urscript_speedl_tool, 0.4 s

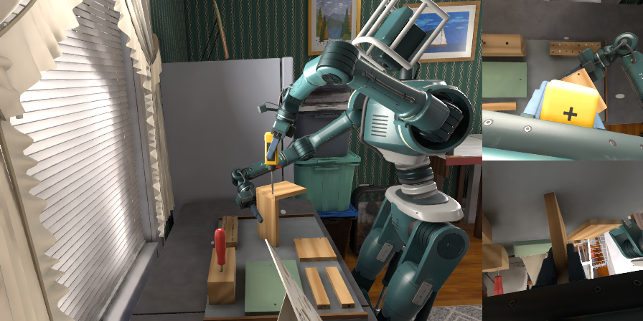R 60 516 1216, 41 59 -70, 86 0 51, 15. L 90 256 1160, -38 92 9, 23 0 97, 42. Base. Camera 1351, -1 23 97, 100 4 0

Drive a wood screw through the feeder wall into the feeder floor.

speedl(in_tool([0.000, 0.000, 0.000, 0.00, 0.00, 0.00]), a=5) # right
rq_move(255) # right
speedl(in_tool([0.011, 0.001, -0.027, 0.01, 0.02, -0.03]), a=5) # left
rq_move(181) # left
set_base([0.000, 0.000, 0.000])
